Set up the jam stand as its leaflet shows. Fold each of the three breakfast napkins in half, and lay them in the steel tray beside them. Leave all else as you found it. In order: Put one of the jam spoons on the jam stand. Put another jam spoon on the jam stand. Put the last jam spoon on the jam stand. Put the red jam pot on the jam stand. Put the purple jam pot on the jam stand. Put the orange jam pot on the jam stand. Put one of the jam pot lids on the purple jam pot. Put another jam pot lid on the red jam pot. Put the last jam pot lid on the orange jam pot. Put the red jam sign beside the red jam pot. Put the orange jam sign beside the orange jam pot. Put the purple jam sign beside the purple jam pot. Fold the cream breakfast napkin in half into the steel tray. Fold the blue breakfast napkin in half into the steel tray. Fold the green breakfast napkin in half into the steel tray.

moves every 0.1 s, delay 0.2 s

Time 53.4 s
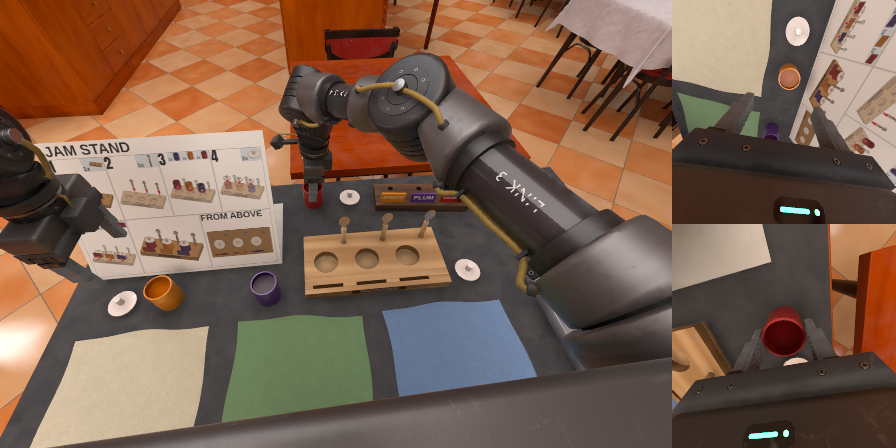C552 R480635385492600499488500599054e522547336 L407595308500600501489499599080e361504273 E493553

hold
hold
hold
R500492500
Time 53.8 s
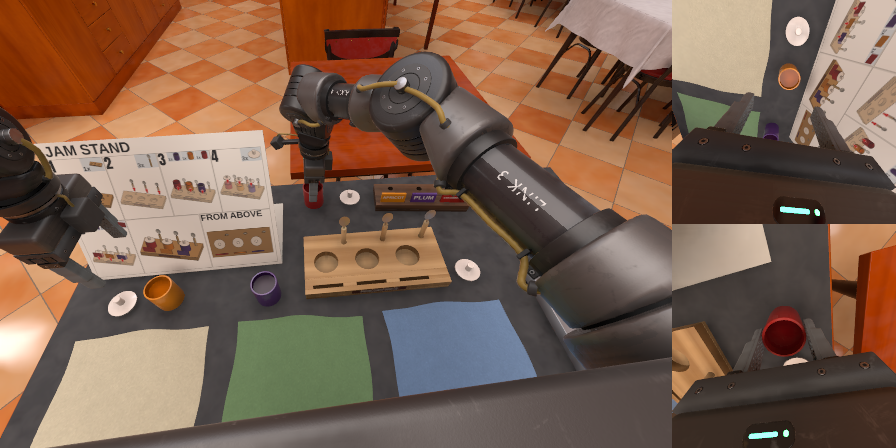C552 R480635385491600499488500599054e523547336 L407595308500600501489499599080e361504273 E493553

R500484500
R500476499
R500472496
R501476490
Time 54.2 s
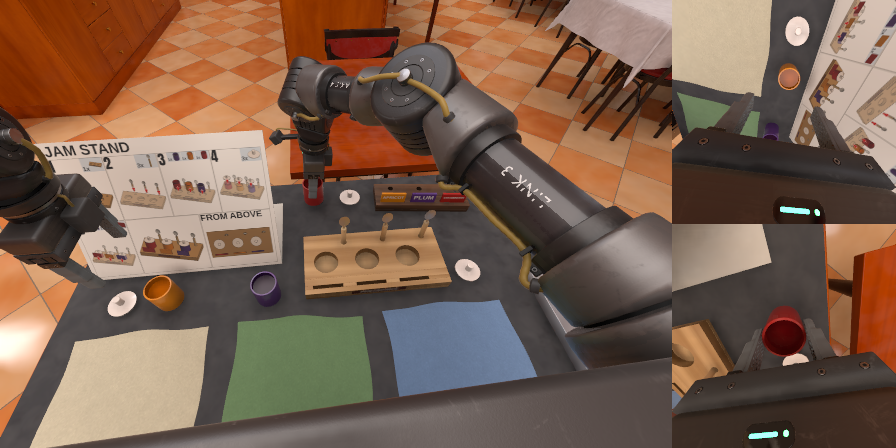C552 R480630384492600499488500599054e523544336 L407595308500600500489500599080e361504273 E493553

R503483483
R504491475
R505497470
R505499467
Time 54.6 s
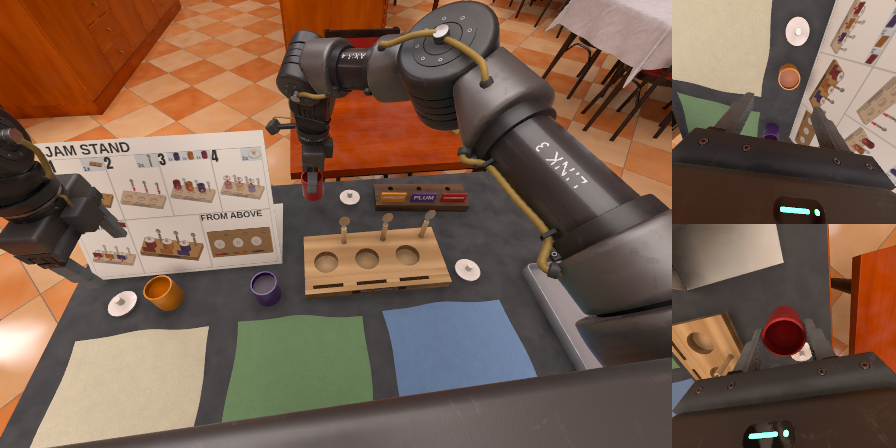C552 R481621379492600500488499599054e529535337 L407595308500600500489500599080e362504273 E493553

R504499466e523492504
R504500466e518494503
R504501466e517498503
R505501467e514499502
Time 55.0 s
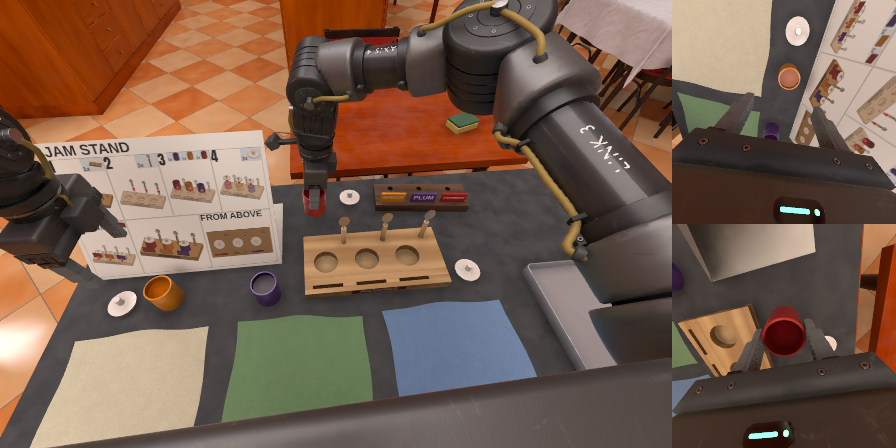C552 R483621365492600500488499599054e541532340 L407595308500600500489500599080e361504273 E493553

R505501467e511497501
R505500467
R506500467
R508502468
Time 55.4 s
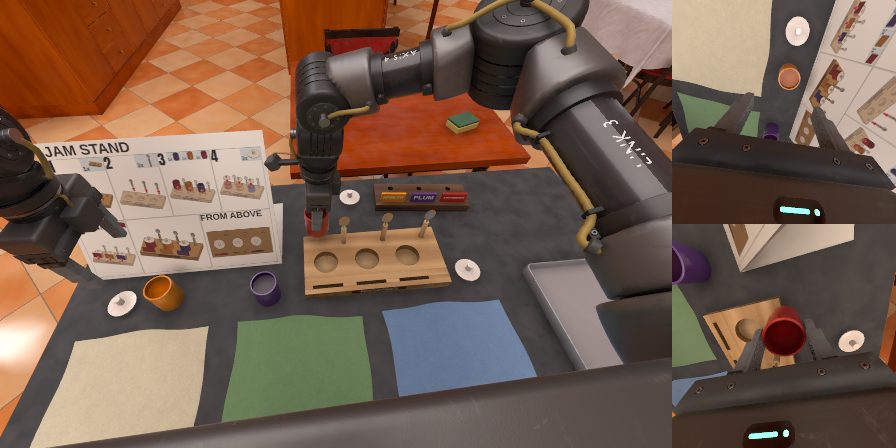C552 R485622350491600500488499599054e547531341 L407595308500600500489500599080e361504273 E493553

R510502470
R510504476
R507506483
R504508490
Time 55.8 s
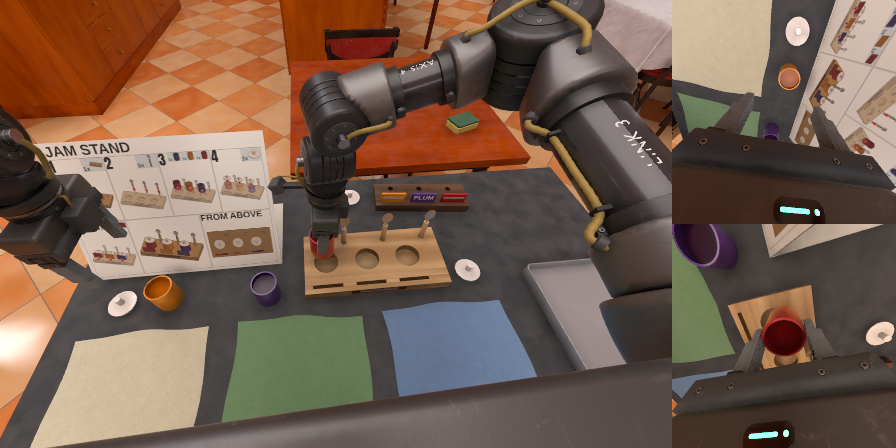C552 R489623337491600500488499599054e551531342 L407595308500600500489500599080e361504273 E493553

R501509496
R500506500
hold
hold
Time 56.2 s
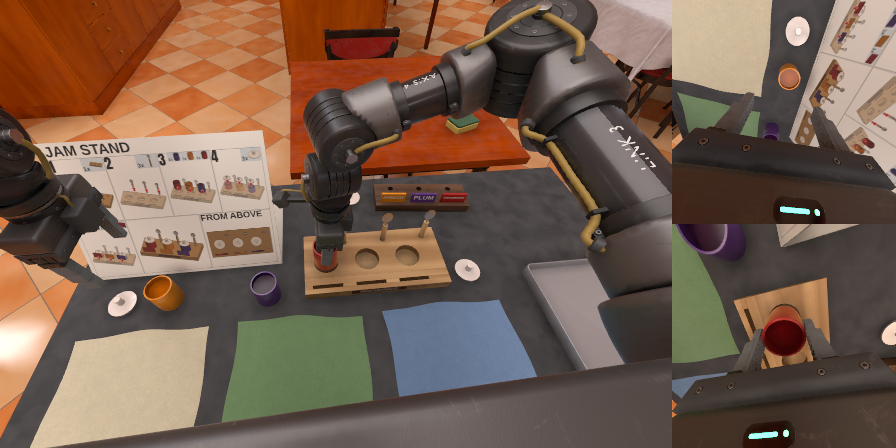C552 R491627333492600499488500599054e552534343 L407595308500600500489500599080e361504273 E493553

hold
R500502500
R500506500
R500507500
R500507499
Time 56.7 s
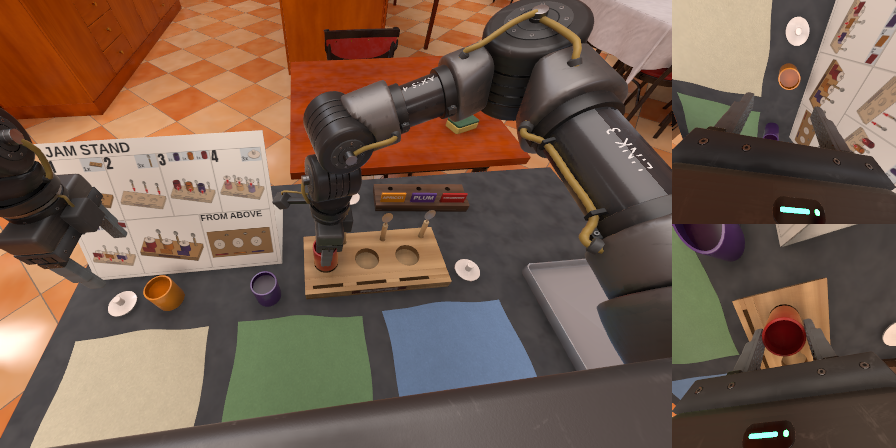C552 R491628333492600499488500599054e552535343 L407595308500600501489499599080e361504273 E493553

R500507499
R501507500
R501506500
R500505500
